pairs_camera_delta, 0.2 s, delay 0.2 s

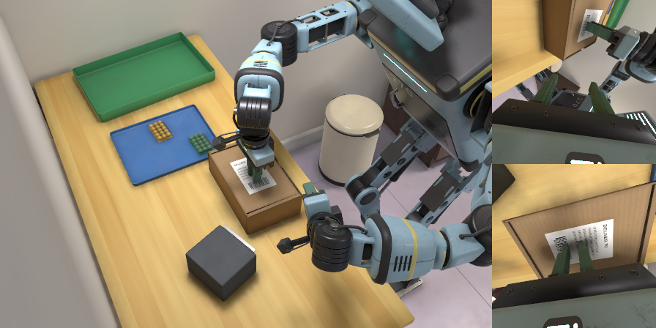R 21 26 1303, 1 67 74, -44 -66 60, 17. L 145 82 1158, -6 -34 94, -23 -91 -35, 60. Base. Camera 1086, -1 -66 -75

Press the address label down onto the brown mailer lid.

R: position x=+1 y=-4 z=-3 rotation rx=+0.4 ry=+0.2 rz=-0.2 grip=-1 | L: position x=-1 y=+1 z=+0 rotation rx=+0.0 ry=+0.0 rz=+0.0
